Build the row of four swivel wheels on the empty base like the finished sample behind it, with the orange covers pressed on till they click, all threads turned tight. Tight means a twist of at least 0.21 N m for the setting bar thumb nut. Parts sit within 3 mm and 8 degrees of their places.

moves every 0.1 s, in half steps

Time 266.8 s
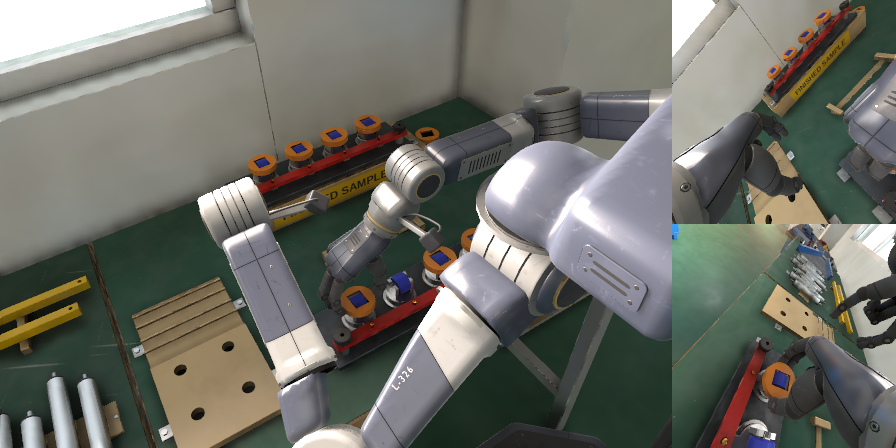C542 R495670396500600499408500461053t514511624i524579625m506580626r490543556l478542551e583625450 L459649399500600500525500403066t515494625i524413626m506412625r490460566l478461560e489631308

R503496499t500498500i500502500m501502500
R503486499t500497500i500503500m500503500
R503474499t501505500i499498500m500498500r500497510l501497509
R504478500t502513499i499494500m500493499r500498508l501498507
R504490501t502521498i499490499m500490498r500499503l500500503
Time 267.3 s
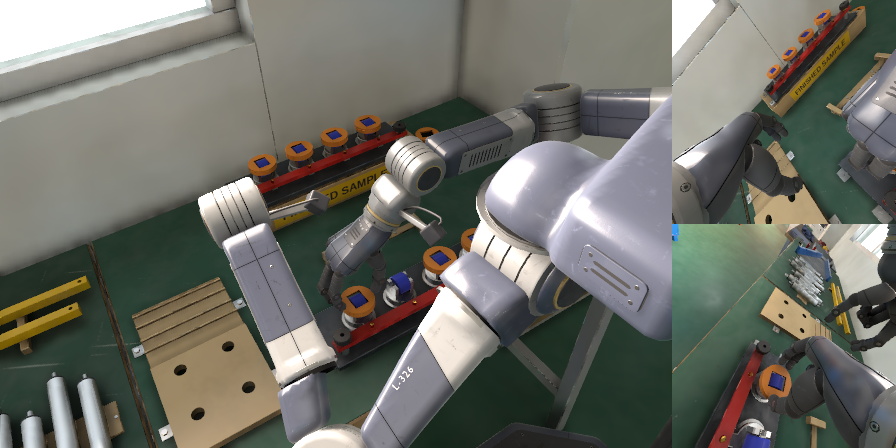C542 R495667396500600500408500461043t515518624i523577625m506577625r490540564l479539558e583623451 L459649399500600500525500403066t515494625i524413626m506412625r490460566l478461560e489631308

R504498501502500501500t500502500i500498500m500497500r500500503l500500502
Rt500498500i501500500
Rt500504500i500496500m500497500r500500501l500500501
Rt500500501i500497500m500497500r500500501l500500501
Rt500504500i500498500m500497500r499500500
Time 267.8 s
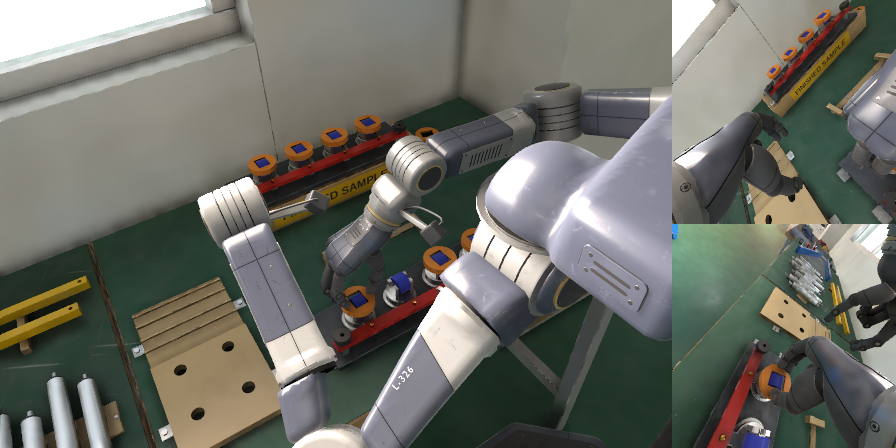C542 R495667396500600500408500461033t515523624i523571625m506572625r490540566l479539559e583623451 L459649399500600500525500403066t515494625i524413626m506412625r490460566l478461560e489631308

R503500499t499497500m500500501r500500501
R503506499i500501500
R503514499e501504498
R503518499e503504499
R504526500e503508499
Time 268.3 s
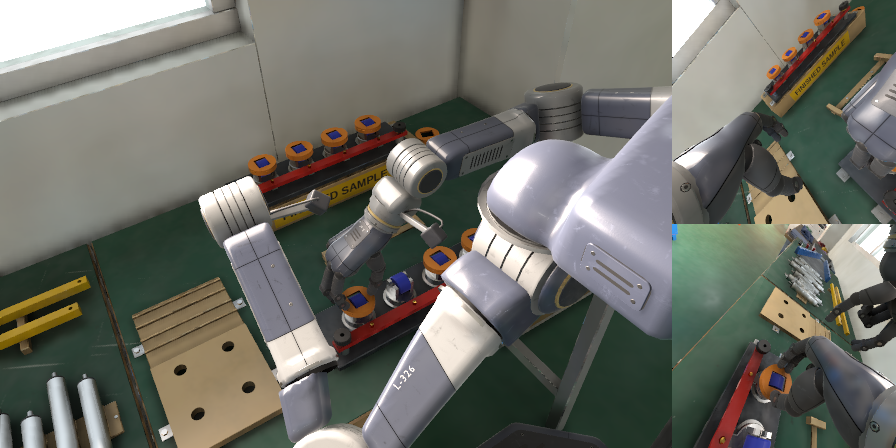C542 R495668396499600500408499461035t515521624i523571625m506571625r490540566l479539560e583623451 L459649399500600500525500403066t515494625i524413626m506412625r490460566l478461560e489631309

R504532501t500500501
R504538501501500498500m500502501
R504540501i501502501
R506536502t501495501i501507501m500508500
R506518500t501484501i501518500m500519500
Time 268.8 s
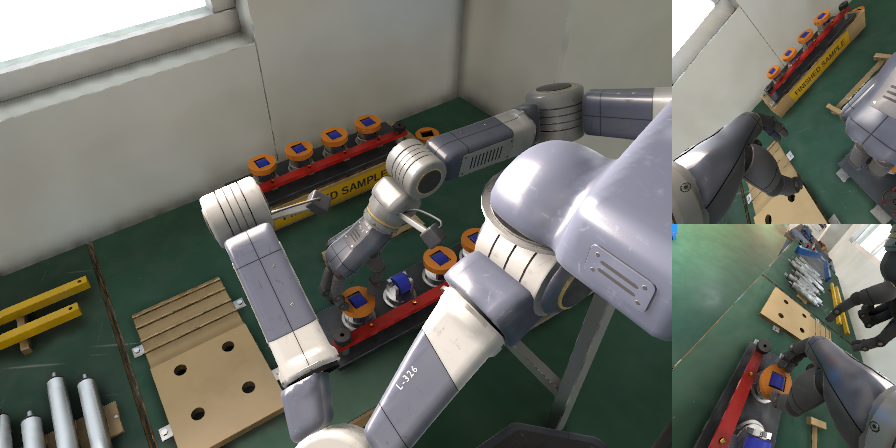C542 R495668396500600500408500462037t515521624i524572625m506575625r490540566l479539560e583623450 L460649399500600500525500403066t515494625i524413626m506412625r490460566l478461560e489631309

R504500500t501481501i500521500m500521500
R503494499t501482500i500521500
R503490499497500501500t500496499i500505500m500501500
Rt500503499i500496500m500495500
Ri500494500
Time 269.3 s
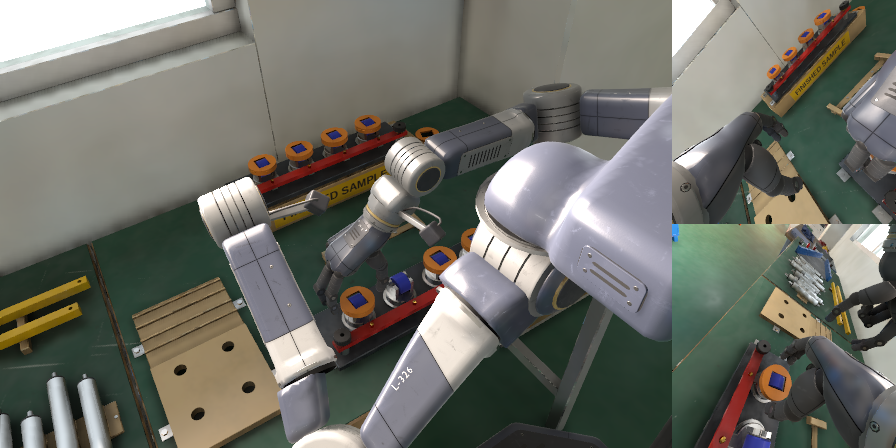C542 R495667396500600499408500461068t516506624i524589625m506588625r490540566l479539560e583623451 L459649399500600500525500403066t515494625i524413626m506412625r490460566l478461560e489631308

Ri500496500
R500500500
R501508498
R503514499t499505500i500495500m500496500
R504514500t499507500i500490500m500490500
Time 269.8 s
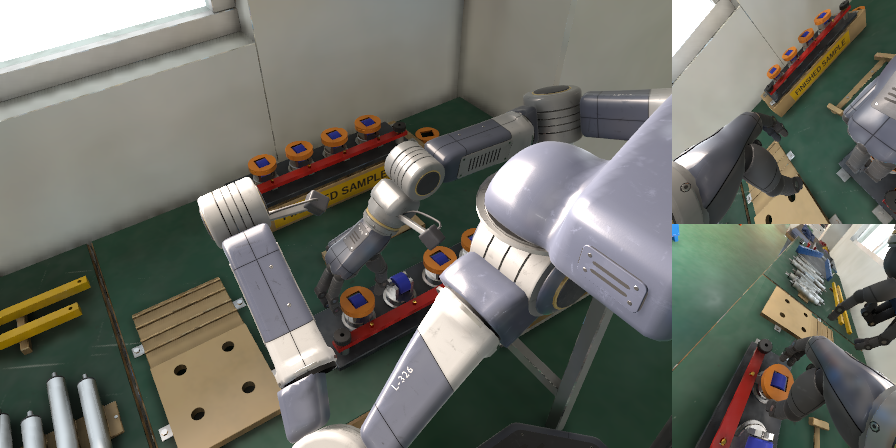C542 R495669396500600499408500461060t515509624i524584625m506584625r490540566l479539560e583624450 L459649399500600500525500403066t515494625i524413626m506412625r490460566l478461560e489631308

R504510501i500495500m500495500
Rt500500501i500495500m500495500
Rt501505500i500498500m500499500
R503502499t501514499i499494499m500495499r500500497l500500498
Rt501522497i499492499m500492498l501500497
R503498499t501522497i499491499m500491498r500500497
